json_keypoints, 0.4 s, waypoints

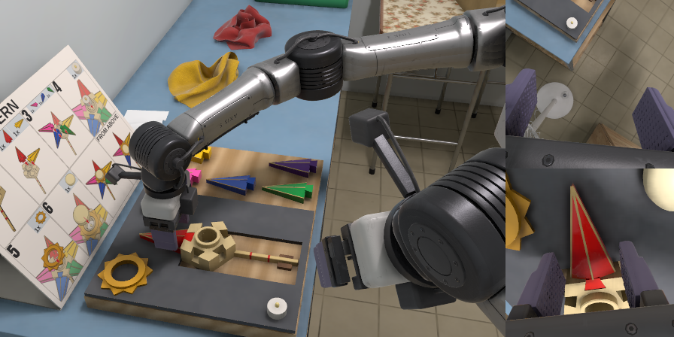R 658 -2 73, 0 -1 -100, -18 -98 1, 55. L 390 290 349, 14 -56 -82, -97 -25 0, 94. Base. Camera 500 608 713, 2 -77 -63, -100 -3 0
{"right": {"points": [657.8, -1.1, 193.3, 664.5, 34.3, 72.9, 651.4, -39.1, 73.7]}, "left": {"points": [373.8, 357.1, 447.0, 335.2, 276.5, 348.7, 445.8, 304.5, 348.6]}, "base": [0.0, 0.0, 0.000]}

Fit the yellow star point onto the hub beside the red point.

{"right": {"points": [656.7, -54.0, 214.2, 664.3, -14.0, 93.7, 649.4, -97.0, 94.8]}, "left": {"points": [373.9, 357.0, 447.0, 335.4, 276.4, 348.7, 445.9, 304.4, 348.6]}}
